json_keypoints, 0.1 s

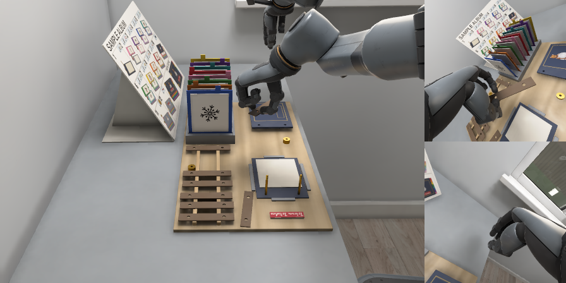R 521 -391 180, 1 -5 -100, 10 -99 5, 9, tips 17 34 123, 25 59 125, 6 60 124, -13 40 67. L 552 -4 151, 1 0 -100, -92 38 -1, 6, tips 17 -30 108, 25 -60 110, 6 -45 64, -14 -43 57. Base. Camera 551 816 582, 10 -84 -53, -99 -11 -1
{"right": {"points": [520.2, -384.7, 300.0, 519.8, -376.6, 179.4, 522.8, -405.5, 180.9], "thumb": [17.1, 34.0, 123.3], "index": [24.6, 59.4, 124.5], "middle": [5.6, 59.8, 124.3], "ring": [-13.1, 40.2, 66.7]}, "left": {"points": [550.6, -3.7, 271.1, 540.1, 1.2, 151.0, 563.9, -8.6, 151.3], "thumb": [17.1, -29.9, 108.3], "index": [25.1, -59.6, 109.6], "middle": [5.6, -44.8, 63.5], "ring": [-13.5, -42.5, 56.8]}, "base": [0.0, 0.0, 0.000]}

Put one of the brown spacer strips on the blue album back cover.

{"right": {"points": [520.3, -384.9, 299.9, 519.7, -376.8, 179.2, 522.7, -406.1, 180.9], "thumb": [17.2, 33.7, 123.4], "index": [24.5, 59.5, 124.6], "middle": [5.6, 60.0, 124.4], "ring": [-13.1, 40.3, 67.1]}, "left": {"points": [547.3, 14.2, 271.1, 539.6, 19.1, 151.1, 556.7, 8.7, 151.2], "thumb": [19.2, -41.7, 103.5], "index": [24.1, -49.4, 103.7], "middle": [5.6, -45.1, 64.2], "ring": [-13.3, -42.6, 57.4]}}
